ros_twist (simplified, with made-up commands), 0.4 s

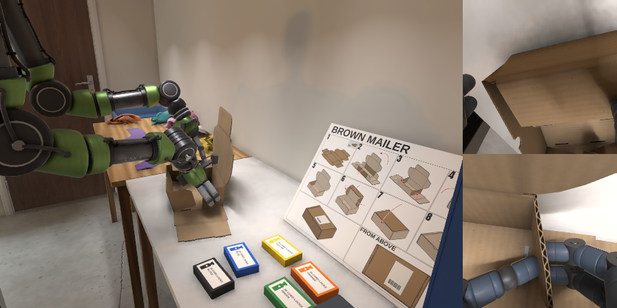R 509 -97 806, 45 -18 -87, -16 -98 12, 0, tips 0 -7 127, 12 7 130, -12 6 130. L 515 129 874, -17 -8 -98, 76 -65 -8, 126, tips 0 79 143, 12 -70 147, -12 -70 147. Base. Camera 139 -773 1222, 51 80 -32, 84 -54 -1

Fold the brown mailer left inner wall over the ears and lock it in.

right_twist: {linear: {x: 0.000, y: 0.000, z: 0.000}, angular: {x: 0.00, y: 0.00, z: 0.00}}
right_gripper: {position: 0.000}
right_thumb: {thumb_x: 0.000, thumb_y: 0.000, thumb_z: 0.000}
right_index: {index_x: 0.000, index_y: 0.000, index_z: 0.000}
right_middle: {middle_x: 0.000, middle_y: 0.000, middle_z: 0.000}
left_twist: {linear: {x: -0.022, y: -0.008, z: -0.005}, angular: {x: -0.22, y: 0.03, z: 0.33}}
left_gripper: {position: 0.114}
left_thumb: {thumb_x: 0.000, thumb_y: -0.016, thumb_z: 0.002}
left_index: {index_x: 0.000, index_y: 0.000, index_z: 0.000}
left_middle: {middle_x: 0.000, middle_y: 0.000, middle_z: 0.000}
cmd_vel: {linear: {x: 0.000, y: 0.000}, angular: {z: 0.000}}
